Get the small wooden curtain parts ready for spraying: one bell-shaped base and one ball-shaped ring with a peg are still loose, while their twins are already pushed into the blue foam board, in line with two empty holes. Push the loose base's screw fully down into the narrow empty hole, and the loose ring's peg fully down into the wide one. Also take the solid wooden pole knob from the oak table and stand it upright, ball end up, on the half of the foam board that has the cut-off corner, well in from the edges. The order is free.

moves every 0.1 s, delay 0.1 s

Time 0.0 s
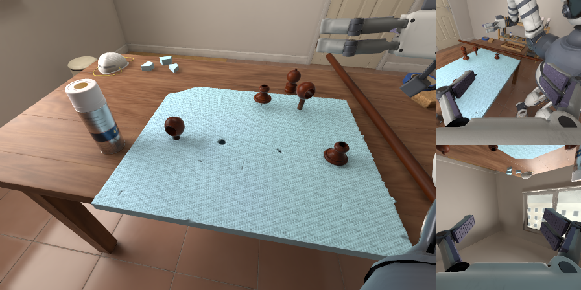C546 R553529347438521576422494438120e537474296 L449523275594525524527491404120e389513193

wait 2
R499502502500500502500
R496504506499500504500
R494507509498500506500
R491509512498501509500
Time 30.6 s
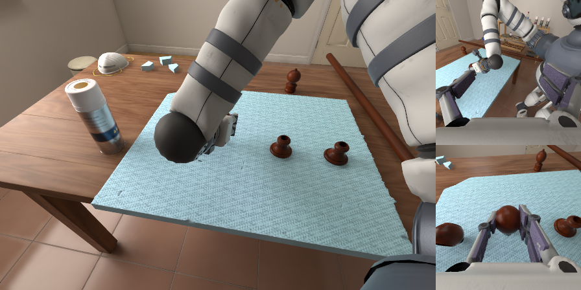C546 R502577345524553581596501471038e530497318 L449523275594525524527491404120e389513193

hold
R500502500
R500505500
R500506500
R500506500
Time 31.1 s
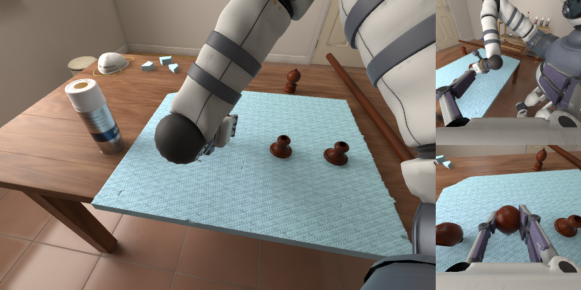C546 R502578345525553581596501471038e529498318 L449523275594525524527491404120e389513193

R501508500
R500500501
R500498501499500500500
hold
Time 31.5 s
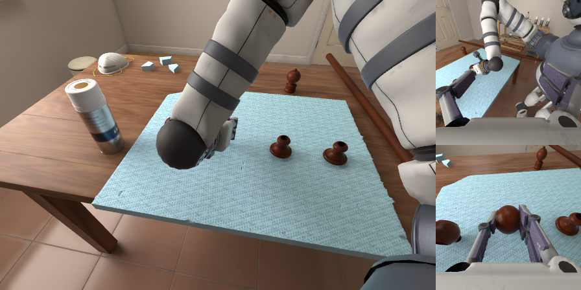C546 R503580345525553581596501471038e529498318 L449523275594525524527491404120e389513193

hold
R500500500
hold
R501498500
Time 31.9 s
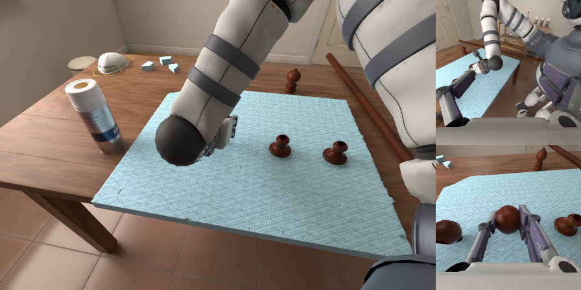C546 R502579345524553581596501471038e529498318 L449523275594525524527491404120e389513193

R501494500
R501489502
R502485507499501500500
R503484510
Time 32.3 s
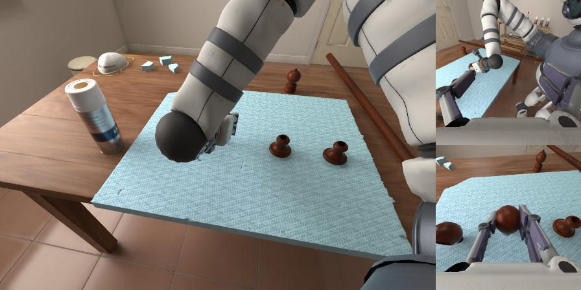C546 R503576346524553581596501471038e531496317 L449523275594525524527491404120e389513193

R503488510
R503493508
R502497505
hold
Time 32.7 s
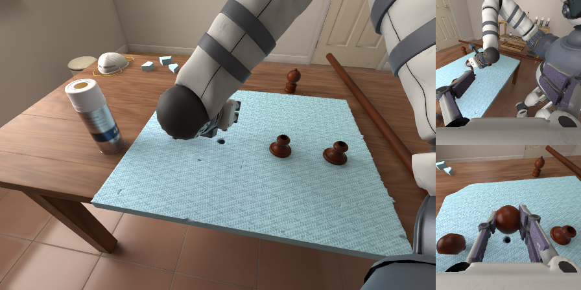C546 R504571350525554580595501470038e536493317 L449523275594525524527491404120e389513193

hold
hold
hold
R498503496
R496506493
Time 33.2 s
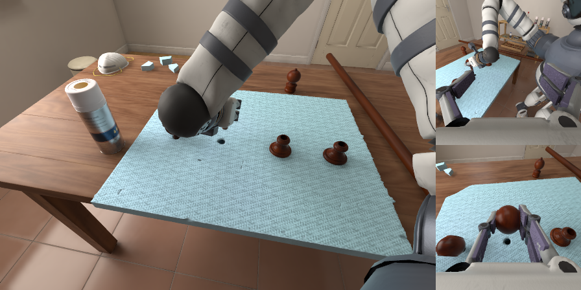C546 R504571350525554580595501470038e537493317 L449523275594525524527491404120e389513193

R496509491
R496512491500499500500
R497512494
R499510497
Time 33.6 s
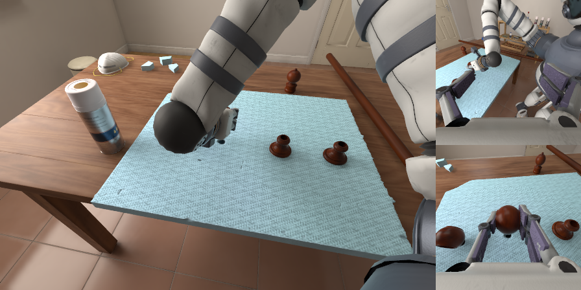C546 R502576346524553581596501471038e531496317 L449523275594525524527491404120e389513193

R500506499
hold
hold
hold
R500501500
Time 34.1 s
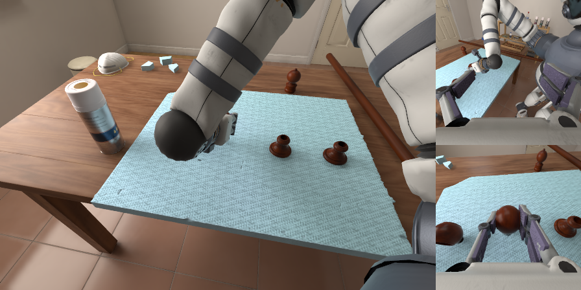C546 R502577346524554581596501471038e530497318 L449523275594525524527491404120e389513193

R500504500
R500505501
R500506501
R500506500
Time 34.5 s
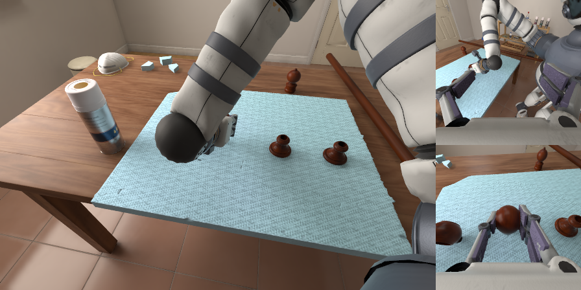C546 R502579346525554581596501471038e530498318 L449523275594525524527491404120e389513193

R500506500
R500506500
R500507500
R500508501
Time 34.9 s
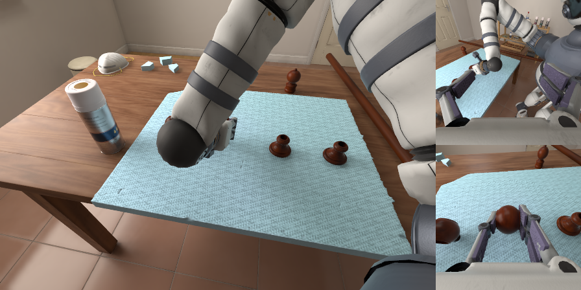C546 R502581346524554581596501471038e528499319 L449523275594525524527491404120e389513194

R500508501
R500507501
R500506501
R500505501
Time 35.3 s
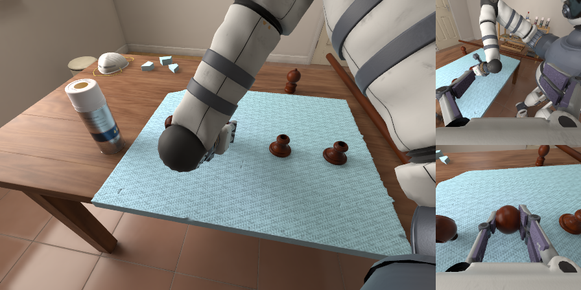C546 R502584346525554581596501471038e527501319 L449523275594525524527491404120e389513193

R500504501
R500504501
R500504501
R500500500
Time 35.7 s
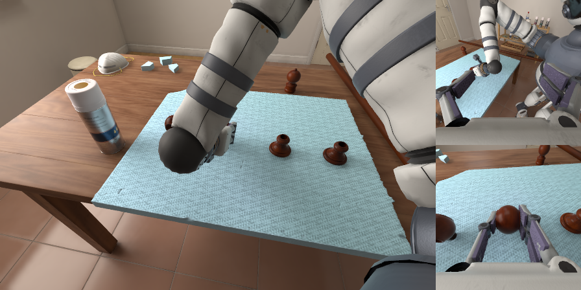C546 R502585346525554581596501471038e527502320 L449523275594525524527491404120e389513194

hold
hold
hold
hold
